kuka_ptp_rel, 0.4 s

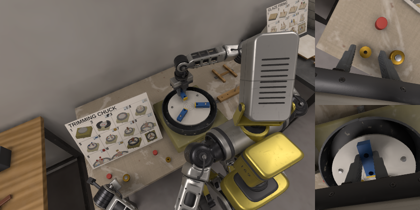R joints 115 -3 -99 74 -63 88 74, 414 86 179, 0 0 -100, 1 -100 0, 23. L joints 118 140 -98 108 -102 85 -15, 157 622 47, 36 12 -93, 31 -95 0, 48. Torso joints 236. Base. Camera -108 385 895, 57 -16 -80, -42 -90 -12

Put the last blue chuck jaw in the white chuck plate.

R: PTP_REL {A1 -0.28, A2 -0.22, A3 -0.17, A4 -0.07, A5 -0.19, A6 -0.28, A7 0.07}
R: GRIP(12.9)
